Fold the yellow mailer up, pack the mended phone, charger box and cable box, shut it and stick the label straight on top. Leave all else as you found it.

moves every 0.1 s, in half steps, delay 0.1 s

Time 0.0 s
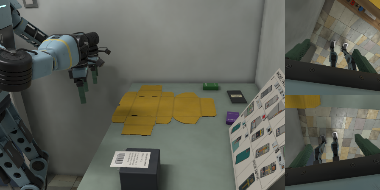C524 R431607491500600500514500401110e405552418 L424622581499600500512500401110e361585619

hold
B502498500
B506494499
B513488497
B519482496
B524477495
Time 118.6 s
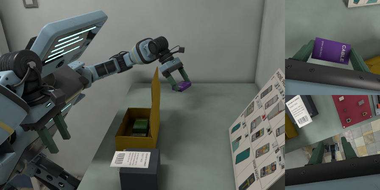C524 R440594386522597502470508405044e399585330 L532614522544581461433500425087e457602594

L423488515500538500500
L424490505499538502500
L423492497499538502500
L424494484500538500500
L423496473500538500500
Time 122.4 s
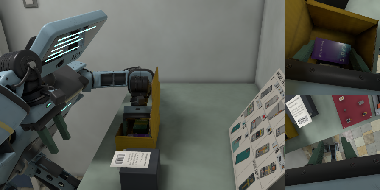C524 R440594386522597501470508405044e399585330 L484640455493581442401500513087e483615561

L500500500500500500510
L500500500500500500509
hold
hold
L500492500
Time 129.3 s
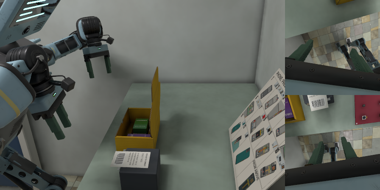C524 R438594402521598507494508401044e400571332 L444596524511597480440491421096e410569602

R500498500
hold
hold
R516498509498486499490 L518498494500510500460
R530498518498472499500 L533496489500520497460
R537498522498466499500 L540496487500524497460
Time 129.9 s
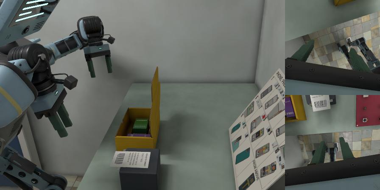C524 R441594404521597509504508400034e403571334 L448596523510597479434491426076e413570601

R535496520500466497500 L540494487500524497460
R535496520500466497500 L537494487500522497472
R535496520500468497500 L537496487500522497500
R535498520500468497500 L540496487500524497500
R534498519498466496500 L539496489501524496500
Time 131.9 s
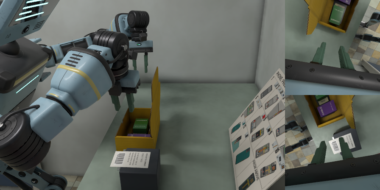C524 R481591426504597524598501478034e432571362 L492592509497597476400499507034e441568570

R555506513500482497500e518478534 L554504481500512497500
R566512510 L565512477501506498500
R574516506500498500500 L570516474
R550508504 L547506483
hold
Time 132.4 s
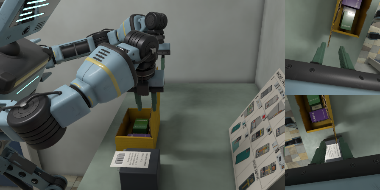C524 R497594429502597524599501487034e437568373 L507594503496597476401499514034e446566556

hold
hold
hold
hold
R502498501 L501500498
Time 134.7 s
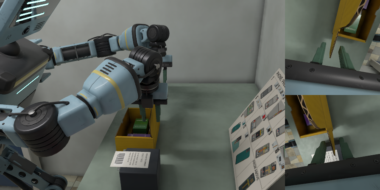C524 R498605432503597524599500487034e438574374 L508605500497597476401500513034e447571555

hold
R500500500500500500466 L498500499500500500466
hold
hold
hold
hold
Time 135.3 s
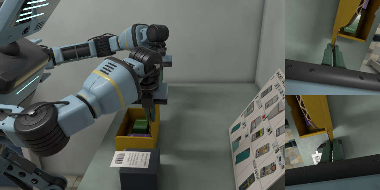C524 R498605432503597524599500487003e438574374 L508605500497597476401500513003e447571555

hold
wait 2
R497500500500510500500 L497500500500492500500
R493500502500526500500 L493500499500476500500
R489500504500536500500 L490500499498464499500
R489500504500538500500 L487502499498462499500
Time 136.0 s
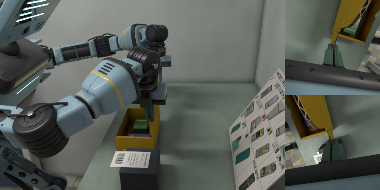C524 R497605432505597524597500478002e437574373 L507605500498597476400499505002e447572557

R488500505500538500500 L487502499500462500500
R488500505500538500500e494496489 L487502497498460499500
R489500506500538500500e494490489 L487502497498460499500
R488500508500538500500e497494495 L487502497498462499500
R488500508501538498500 L488502495498462499500
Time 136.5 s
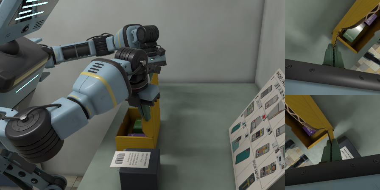C524 R494605433515597520583499444002e435574369 L503605500509597477405501468002e444572564

R491500511501540498500 L490502494498462499500
R491502511501540498500 L487502494498462499500
R491500511501538498500 L488502492498460499500
R492500512501536498500 L490502494498462499500
R492500512501536498500 L490502494497464497500
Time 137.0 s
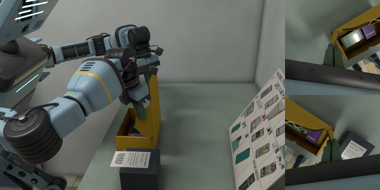C524 R491605435524596513557497418002e435574368 L500605498519596481423502436002e443572567

R492502512503536497500 L491504492497464497500
R492502512503536497500e505492510 L491504492498464496500
R492502512502536494500 L491504492497464495500
R491502513502534494500 L489504491495464493500
R491504513504534493500 L491506492495466493500
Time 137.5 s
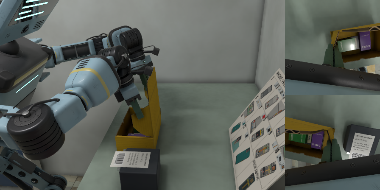C524 R489605438531595505525497403002e436573371 L497606496528595487450503414002e442573567

R492504512504534493500 L489506491494466492500e500496500
R492504512504530490500 L488506492494468489500
R491506511505526485500 L488508492493472486500
R488508511504526483500 L488510495493476483500
R488508511504524483500 L487510494493476483500
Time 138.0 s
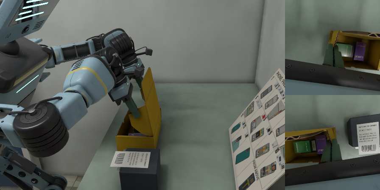C524 R486607442543590495492499400002e438574374 L493607493543590493481501402002e442574568

R488510508503518481500 L487512497493480483500
R488514505501510480500e498504496 L487514499494490479500
R486514504501504477500 L486516501496496478500
R486516504498502477500 L485516503498498477500
R486516501498502477500 L487516502498498477500
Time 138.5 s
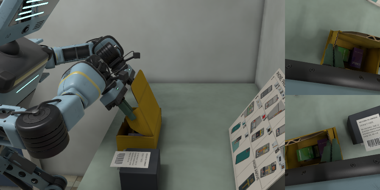C524 R483610443559580490481502402002e438576374 L490610493559580493492497400002e441577571

R486518501497500476500 L487518502497500476500
R487520499495498475500 L489520504498500475500
R489520501495498475500 L489520504500500476500e492518512
R489516501499498480500 L492514501500500482500e496510505
L496506502501500493500
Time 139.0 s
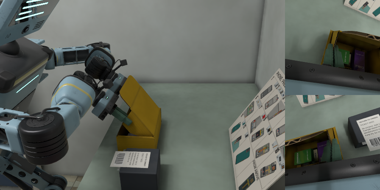C524 R480614444577563488482503402002e437580374 L487615493577563491491496400002e438583575

L500502500
hold
hold
L500500500502500501528
hold
hold
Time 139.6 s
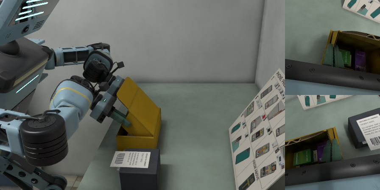C524 R479615444579560488482503402002e437580374 L486616493580560490490497401013e437584576

hold
hold
hold
L490492502
L472478505499500502500
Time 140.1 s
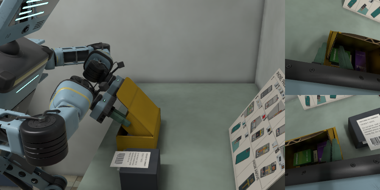C524 R479615444579560488482503402002e437580374 L486616493579560491491497400030e437584576

L464472508493500508500
L472478510485500514500
L484486512481500518500
L491492513479500521500
L494492513478500523500
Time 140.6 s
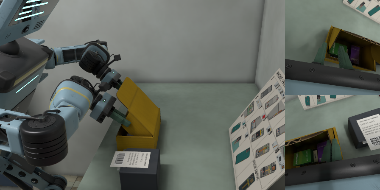C524 R479615444579560488483503402002e437580374 L479610496572567483491485402030e434582581

L495492512478500523500
L495492512479500521500
L495492512480500520500
L495492512481500518500
L496492510481500518500e478492523
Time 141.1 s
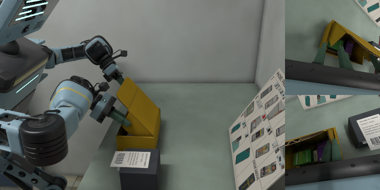C524 R479615444579560488483503402002e437580374 L477608500558575469497464407030e427582589

L498492509481500518500
L499492507481500518500
L499494507481502518500
L498492506481502518500
L499492504480500520500
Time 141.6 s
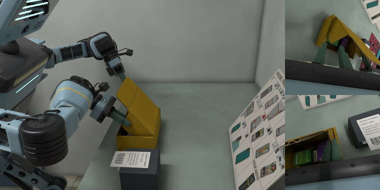C524 R479615444579560488483503402002e437580374 L477606502544578455504448415030e421581595

L502492504479500521500
L502492504479500521500
L502492504479500521500
L503492503479500521500
L504490501478500523500
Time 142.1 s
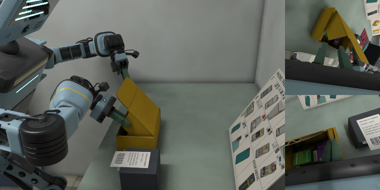C524 R479615444579560488483503402002e437580374 L477603503528574439517434427030e418583597

L504490501476500524500
L504490501475500523500
L504490501475502523500
L506488500476502524500
L507490498475500526500
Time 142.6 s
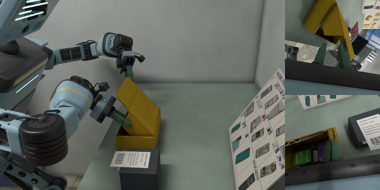C524 R479615444579560488483503402002e437580374 L478601504512562423532424444030e417586597

L507490498475500526500
L507490498476500524500e505512494
L507490495478500523500e505512494
L507490495478500523500e504518493
L507492495479500521500e505518491
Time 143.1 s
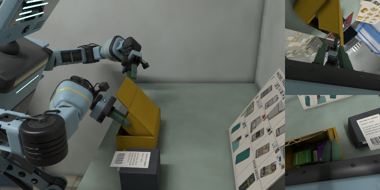C524 R479615444579560488483503402002e437581374 L480597503498542409553423463030e419591595

L505492494480500520500e505516491
L504494493481500518500
L504494493483500517500
L504496493484500515500
L504496490483500517500
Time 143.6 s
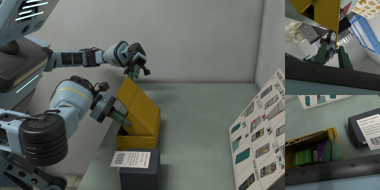C524 R479615444579560488483503402002e437580374 L481596501493526404564428475030e420595593

L503496487481500518500
L504496483480500520500e506534481
L504496480480502520500e507544474
L503498476483502517500e507542474
L500500473489500509500e504530480
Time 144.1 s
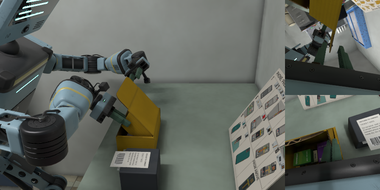C524 R479615444579560488482503402002e437580374 L482595496489505401577438488030e422605587

L498500469495500503500e506520484
L496500462499500502500
L495502466
L499500483
hold
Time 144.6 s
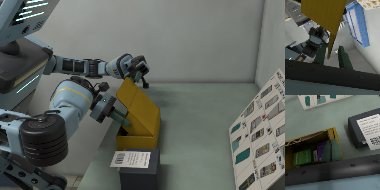C524 R479615444579560488483503402002e437581374 L481595488489503401579439489030e424608584

hold
R500502500502500501540 L500500500500500500470
R500502500502500501540
R500500500502500501540
R500498500500500500540
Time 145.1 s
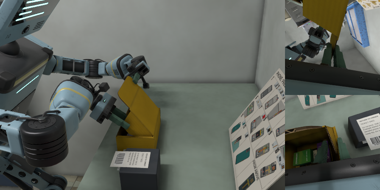C524 R479615444579560488482503402033e437581374 L482595488489503401579439490003e424608583

R500500500500500500530
hold
hold
hold
R497496500
